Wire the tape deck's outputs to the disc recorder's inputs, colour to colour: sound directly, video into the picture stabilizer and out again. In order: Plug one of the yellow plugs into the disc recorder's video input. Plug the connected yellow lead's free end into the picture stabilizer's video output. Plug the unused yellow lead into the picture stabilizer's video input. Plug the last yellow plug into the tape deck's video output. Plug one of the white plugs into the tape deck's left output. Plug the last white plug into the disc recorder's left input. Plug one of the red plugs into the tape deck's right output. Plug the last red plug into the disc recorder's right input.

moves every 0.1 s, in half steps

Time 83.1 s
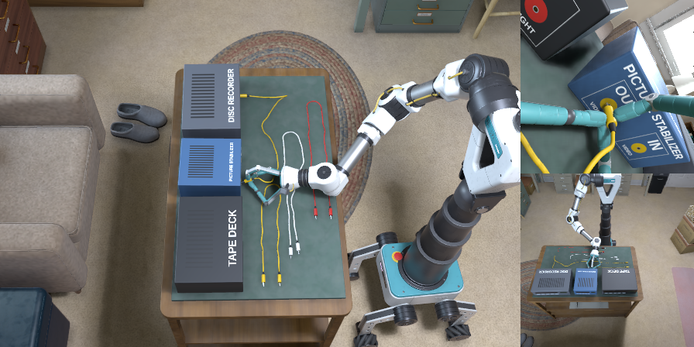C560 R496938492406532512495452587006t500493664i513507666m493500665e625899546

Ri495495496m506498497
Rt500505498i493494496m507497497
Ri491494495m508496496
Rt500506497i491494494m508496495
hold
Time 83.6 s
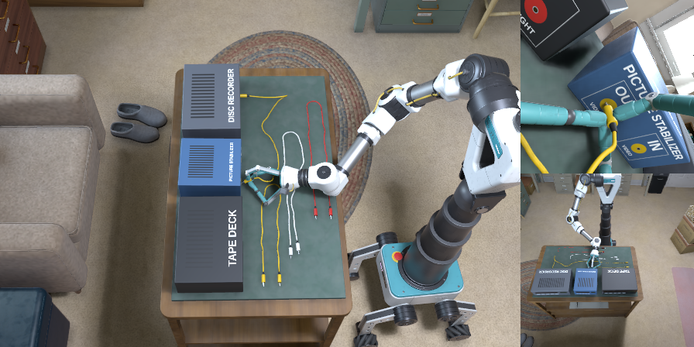C560 R495938492406532512495452587006t500493664i513506666m494501666e625899546

hold
hold
R499504498
R499508498
R497512497
R494512498
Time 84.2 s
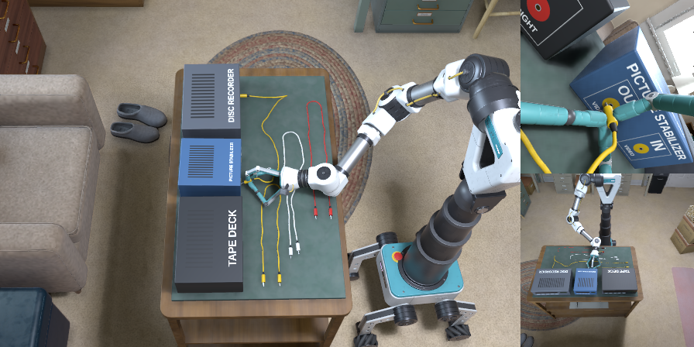C560 R495939492406532512495452587005t500493664i513506666m494501665e625900545

R492510500t500505498i490493494m509497495
R487506501e488494497
R484500500e485494496
R482498499e485494496
hold
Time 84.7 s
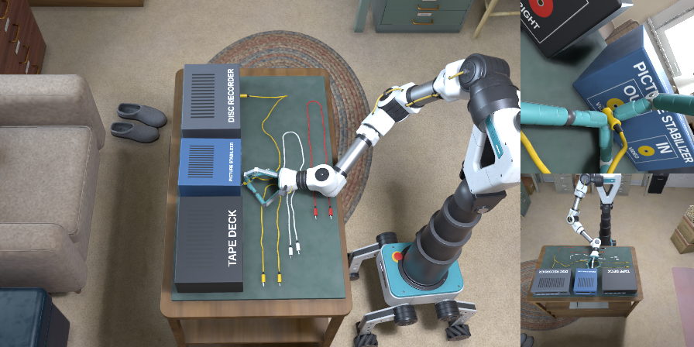C560 R494941492406532512495452587006t500493663i514506666m493503666e624899545

R487498501t500506498i488495495m511495494
hold
hold
hold
Rt500505500i488495494m513492491
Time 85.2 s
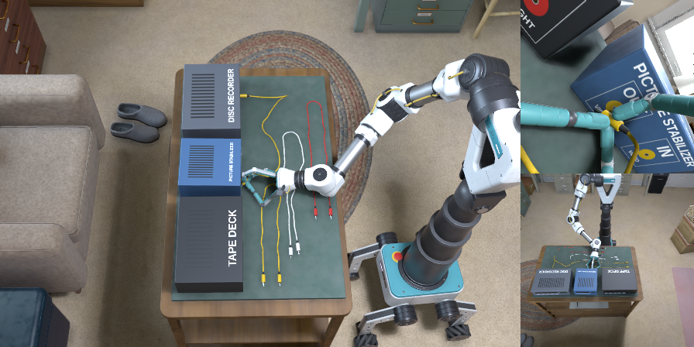C560 R493941492406533512495452587005t500496661i512506667m492505668e623899544

hold
hold
hold
R515496500
R529496500
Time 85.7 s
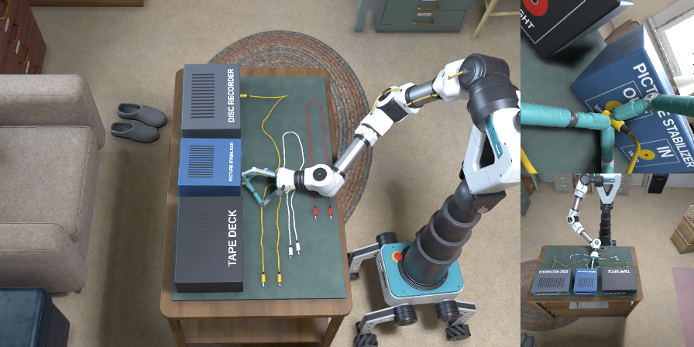C560 R493941492406533512495452587005t500497662i512506668m492505669e623899544

R545496502501500498500
R551496504500500494500i489494493m513495491
R546494506499500487500t500501500i492495495m511498493e519494530
R534492511498500479500
R524490517496498468500
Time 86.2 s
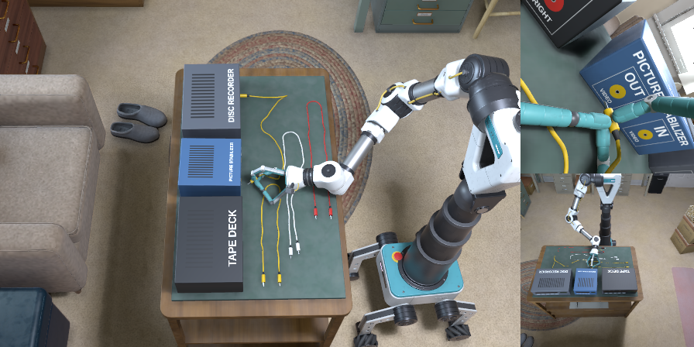C560 R501941493408538512492453588003t500498663i511507667m491500668e628899549

R520490518496496462500
R517488521495496457500t500501500
R518488519496496455500t500502500i492495495m512499493e469462537
R517488521496496453500t500501500i493495496m511499494e461458535
R517488521497496451500e458456532
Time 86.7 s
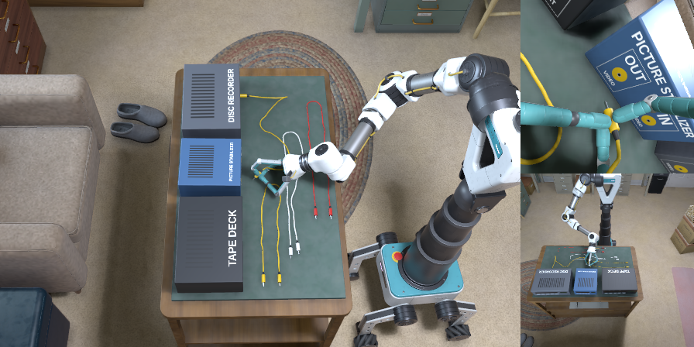C560 R505941498423563508477460589003t500498663i511507667m491499668e624893556

R518490519496496453500i492495495m512499493e458458526
R516490519496496455500i493495496m511499494
R517494515495496459500
R513500514497496466500i492495495m512499493
R510510509498498477500i493495496m511499494
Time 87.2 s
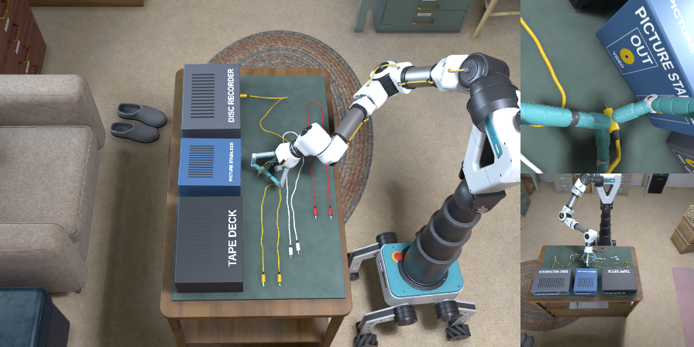C560 R509941501443582504465471589003t500498663i511507667m491499668e617886560

R507520506498498485500t500502500i494496497m509499496
R504526501t500501500i498499499m503500499
R502528501t500499500i501500500m499500500
R502520499t500498500i501501500m499501500
Rt500497500i502501500m498501499
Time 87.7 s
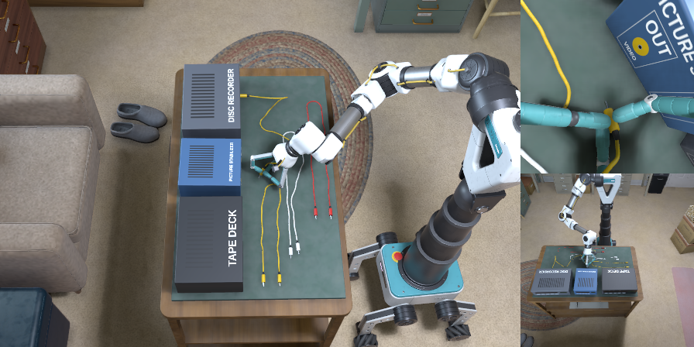C560 R511946502450587502462476589004t500497663i511507667m490500669e616886560

Rt500497500i503502500
Rt500493501i505503500m495504499
Rt500486502i509505500m491508499
Rt500485503i509504500m491509500
Ri505502500m495507500
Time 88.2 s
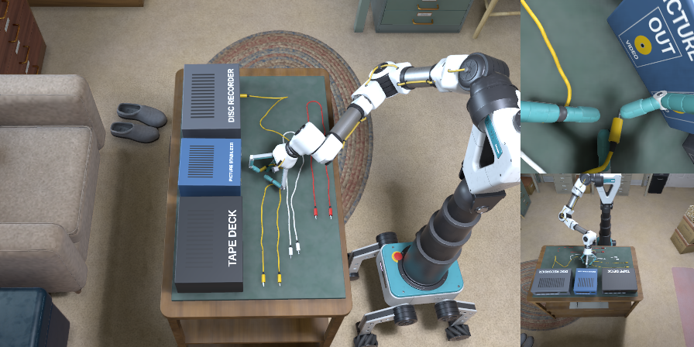C560 R511947502450587502462475589029t500482666i521512667m481508667e616886559

Rt500495501i500500501
R505492505t500498501i498499500
R509488511502500501500
R512484518505498497500
R513486520505498495500
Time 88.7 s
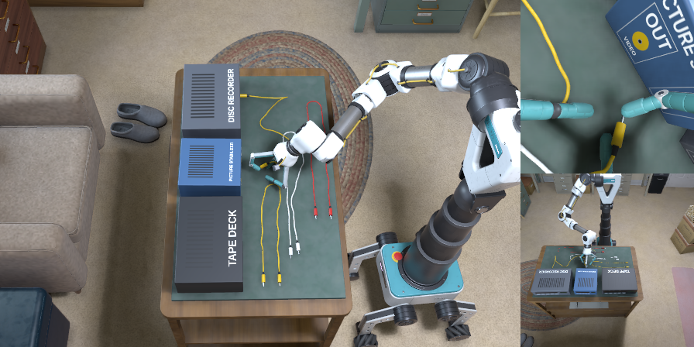C560 R512946504450587503461475589034t500477667i520512667m479511668e617885561

R513488522508496492500
R511494522511494491500
R511496522511492489500
R511496520511492489500
R511496520513492489500e485480510
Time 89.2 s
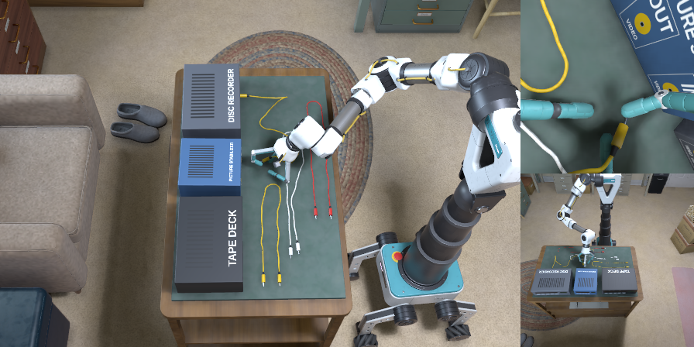C560 R514945509456589507456472585034t500477667i520512667m479511668e615883563

R511496520513492489500
R511496522513492489500
R511498522512492487500
R511496522512492487500
R511496520513492489500
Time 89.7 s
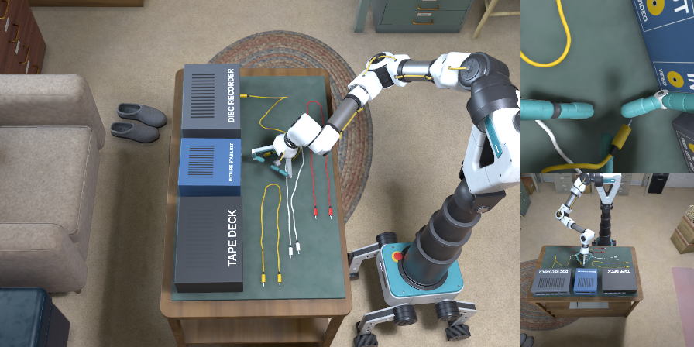C560 R516945514463592512449468580034t500477667i520512667m479511668e612879564

R511496520513492489500
R511496520513492489500
R511496520513492489500
R511498520513492489500
R511496520513492489500
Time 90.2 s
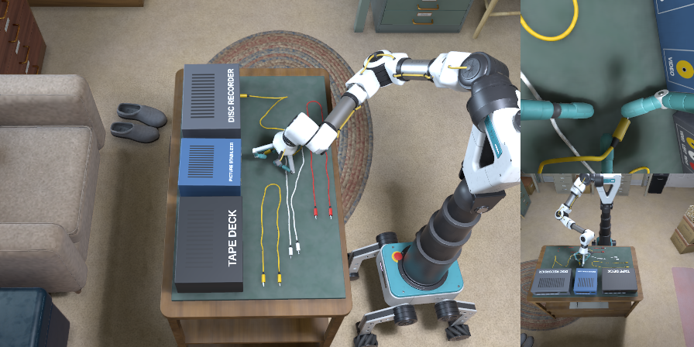C560 R518945518468593518442466574034t500477667i520512667m479511668e610877564

R509496519511492489500
R509498519511494489500
R510498517511494491500
hold
hold
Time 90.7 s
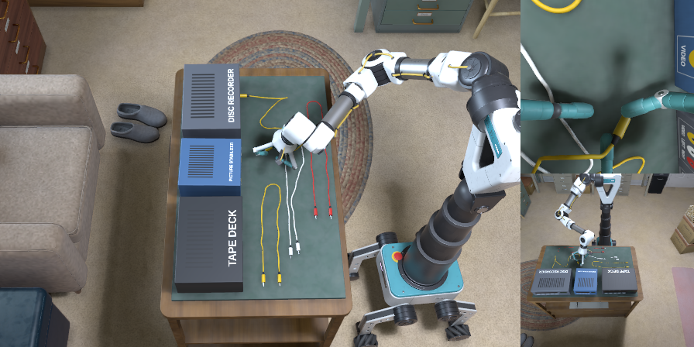C560 R520945523475593525436464568034t500477667i520512667m479511668e608876564

hold
R502498499501500498500
hold
hold
hold
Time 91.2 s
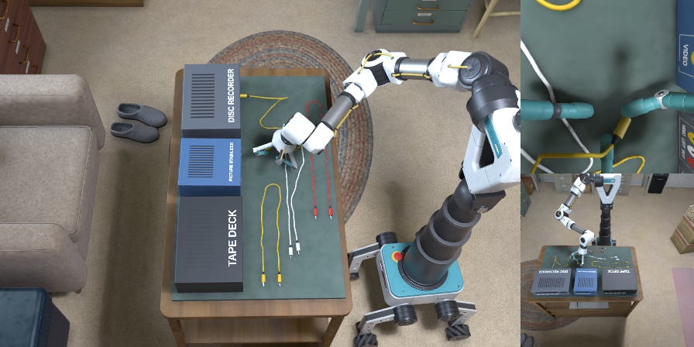C560 R521945523476594525435465568034t500477667i520512667m479511668e608876564

R501496496501498498500t500494500i505503500m495503500
R502496492500498494500t500489512i510505512m490506512
R501494490500498492500t500485527i514508527m487508527
R501492488500498492500t500488526i508504526m493505525
R501490488500498492500t500484518i512507517m488507517
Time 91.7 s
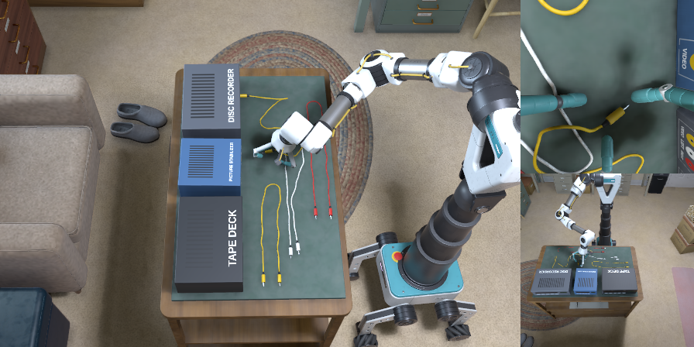C560 R521943522479595525433468567065t500465691i536521693m465520693e606875563

R499502489500498492500t500479510i513508507m486508507
R499504487501498490500t500472507
R502506484500496492500t500471504
R505504481500496492500t500470502
R508502477500496492500t500469500
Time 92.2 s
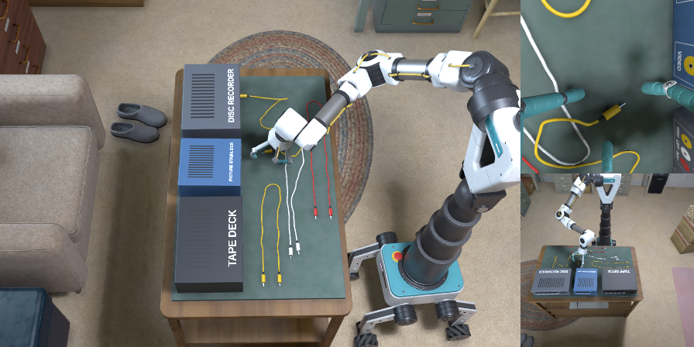C560 R520940521484596524430472566090t500458700i548528700m451528700e603874561

R508500477500498492500t500469499
R508500479501498490500t500473498
R507498481500498492500t500478498
R507498483500496492500t500485498
R506498487500496492500t500493499
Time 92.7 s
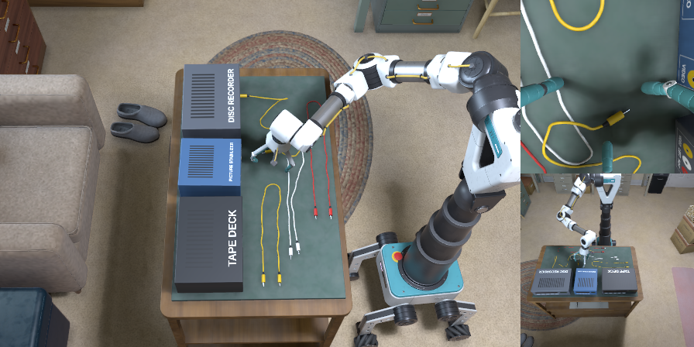C560 R521940517491597523427478564110t500428699i548528700m451528700e600873557

R503498488500496492500t500500499
R503496488500498492500t500509501
R501496488500498492500t500514501
R501498488500498492500t500513501
R501500488500496492500
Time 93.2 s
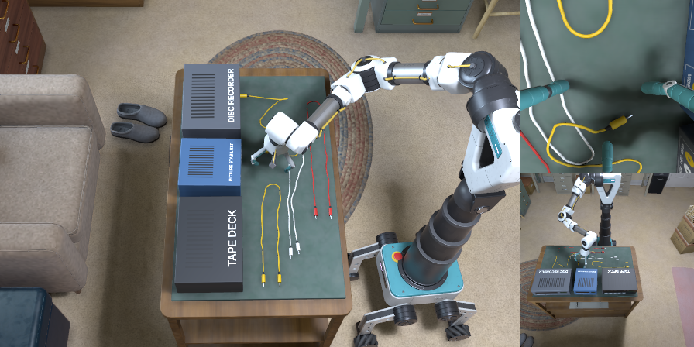C560 R522940515496597522424482563102t500440699i548528700m451528700e598873554

R503502488500496492500t500503500
R503500488500498492500
R501500488500498492500t500501500
R501500490500498492500
R502500492500498494500
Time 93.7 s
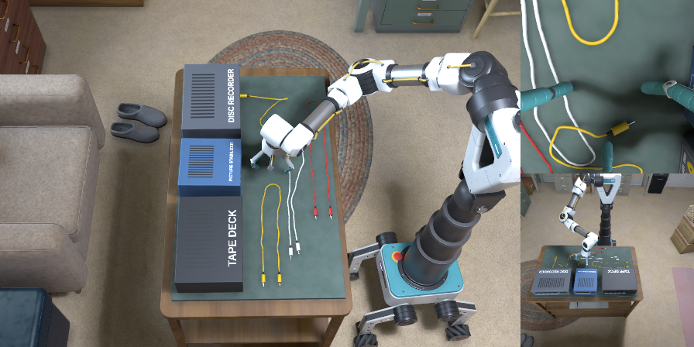C560 R522941513502597522422487561100t500443699i548528700m451528700e595873551

R503498497
R504492507
R505486518e502488517
R506482524e504484524
R505480526
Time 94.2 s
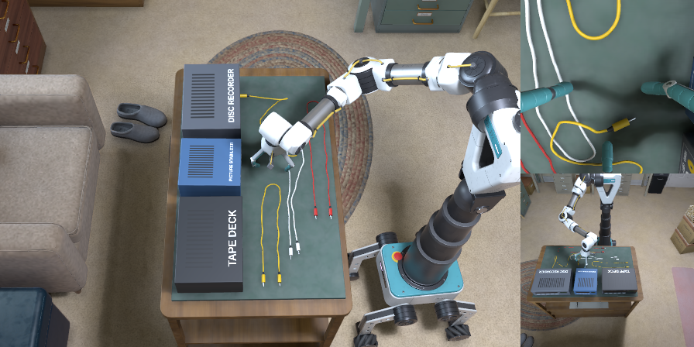C560 R523939515503597522422489561100t500443699i548528700m451528700e595871553

R505486518
R504490509
hold
hold
hold
R502494499t500503500i498499500m502499500
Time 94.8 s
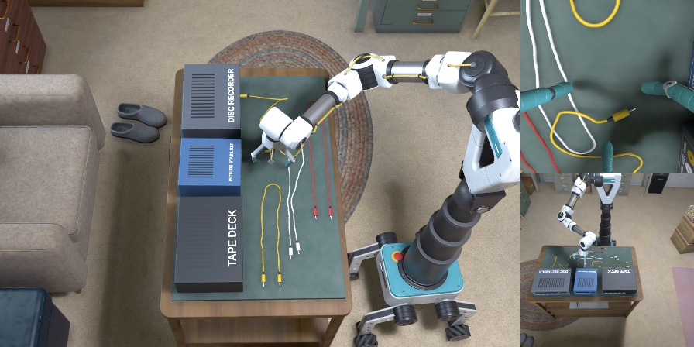C560 R523938518503598522421489561100t500443699i548528700m451528700e596870555

R502492501t500509500i493496500m507496500
R504490501498500501500t500512500i490494500m510494500
R503490503497500503500t500512495i490494497m510494498
R505490505496500505500t500512482i490494485m510494485
R505490505494500507500t500512472i490494475m510494475
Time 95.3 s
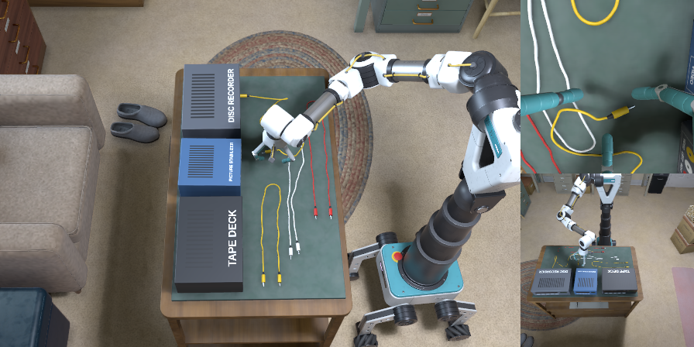C560 R523937518502598521422488561066t500461692i534520694m466520695e597870556

R506490508494500509500t500511476i490494474m510495473
R508490510492500508500t500511487i491495483m509495483
R507492512491500510500t500511496i492495493m509495493
R507492512491500512500t500506499i494497498
R508494515489500511500t500505500i496497500m504497500
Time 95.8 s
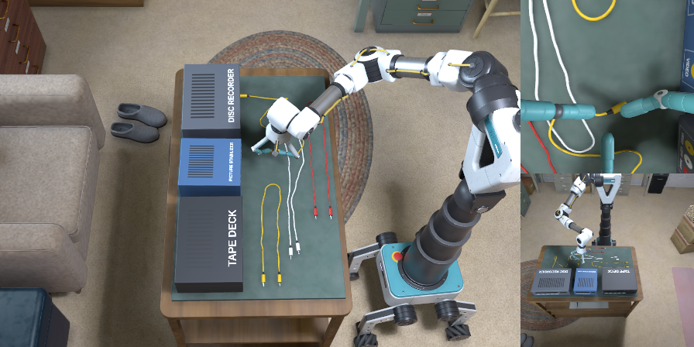C560 R523936520495599515423487562030t500479667i519511667m481511668e602870562

R508492515488498513500t500503500i496498500m504498500
R510494517488500513500t500503499i498499499m503498499
R510494517488500513500t500501500i499499500m502499500
R510496517488500513500t500502499i498499499m502499499
R508496517486500515500t500504498i495497498m504497498
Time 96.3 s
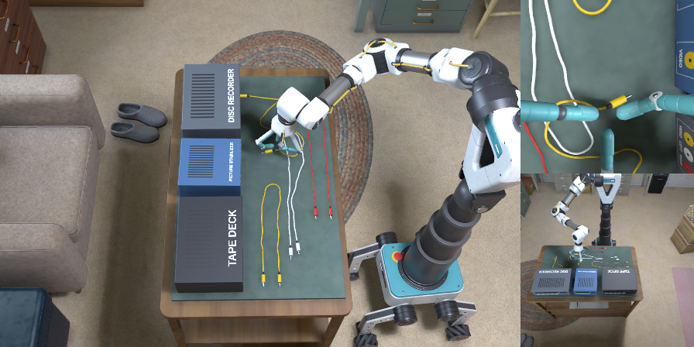C560 R524935523487599508423485563023t500483667i516509667m485509667e609869571

R510498517486500515500t500500501i499500501m500500501
R510498517486500515500m498501501
R510498515488500513500
R508498517488500513500
R508500515488498513500i501500500
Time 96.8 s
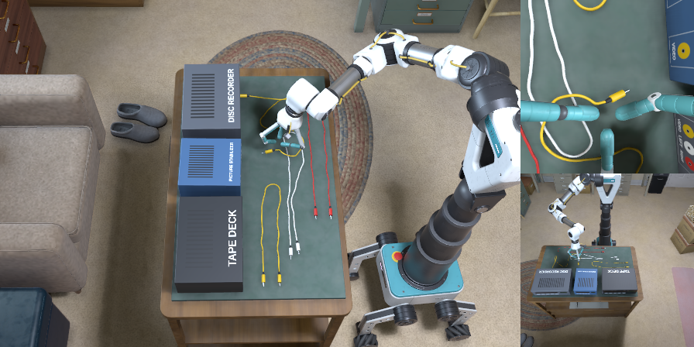C560 R525935526476597498425483564021t500483668i514509668m485509667e618867579

R508502515490498514500
R509502513491500512500
R508502510491500510500
R506502510491500510500
R506504508492500508500
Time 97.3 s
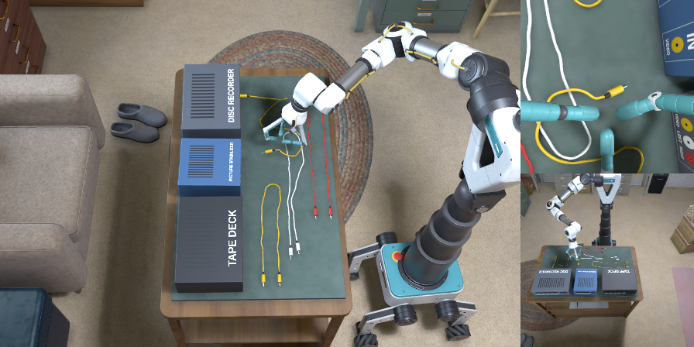C560 R526936529469595491426482565022t500483668i515509668m485509667e626865585

R504504507494500507500
R505504505495500505500
R503504503
R504506501497500503500
hold
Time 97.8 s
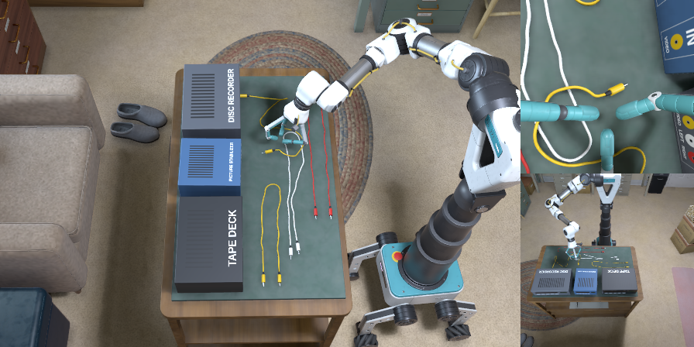C560 R526937530466593488427482566022t500483668i515509668m485509667e629864587

hold
hold
hold
R490508491502506501500
R476520483502512501500
R460536472500520500500
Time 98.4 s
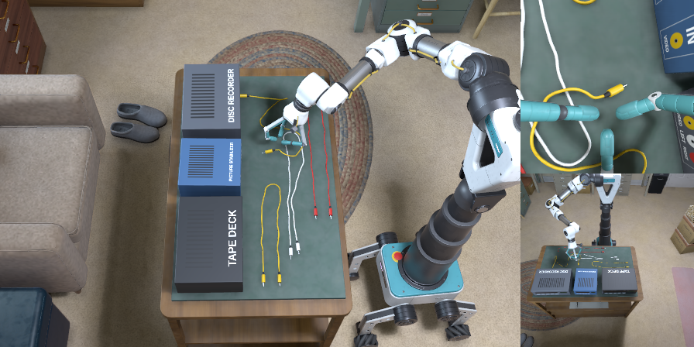C560 R525939530465593488429481568022t500483668i515509668m485509667e628866585

R451546468500524500500
R460550472500522500500
R474546481
R488540491501508502500e493520479
R497536495t500501500i499500500
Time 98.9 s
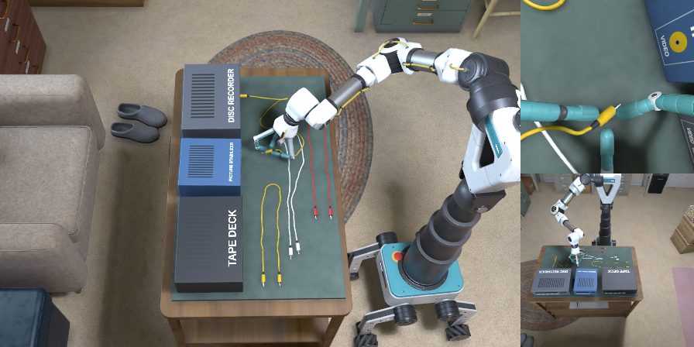C560 R517948525464593493438482576022t500483668i515509668m485509667e623875576

R501526498t500503498i496498498m503498498
R499518498t500502500i499500500m502499500
R499514498t500504501m503498501
R499512498i501500501m503498502
hold
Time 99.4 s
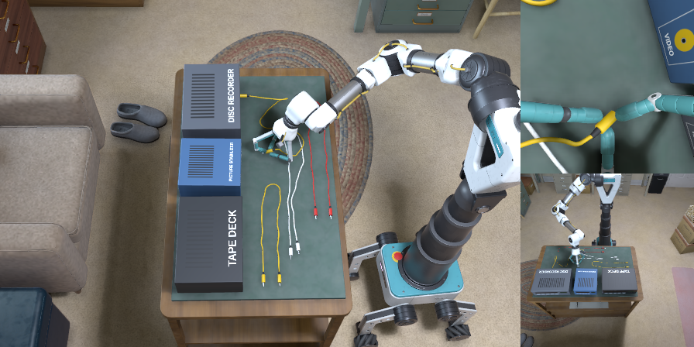C560 R516951525462592493439480576016t500488667i514509667m488508666e623876575

Rt500499500i498499500m500499501
Rt500502499i495497498m502498499
Ri494497498m503498499
Ri496498499m502499500
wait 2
R502490499t500502499i496497499m502498500
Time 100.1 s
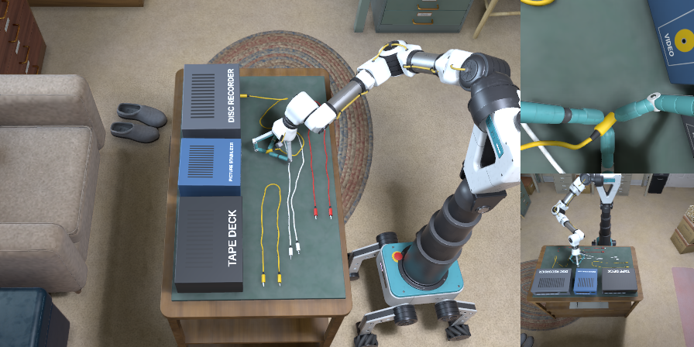C560 R516951525462592493438480576013t500489665i514508666m489507665e622876574

R502472499t500503499i495497499m503498500
R501450496
R502432494t500501500i498499500m502499500
R498428483499502502500m501499500
R492428469499504504500
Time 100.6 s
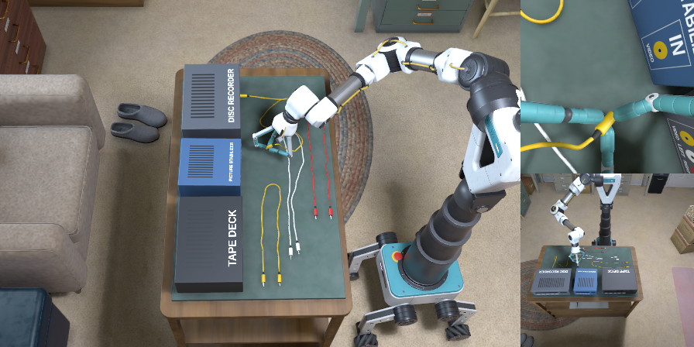C560 R515941524462592493439481577013t500489666i513507667m489507666e622874576

R482432445498508506500i499499499
R473432418499512510500e456514457
R462428390499516512500
R454424371500520516500t500501500
R449424366500520516500
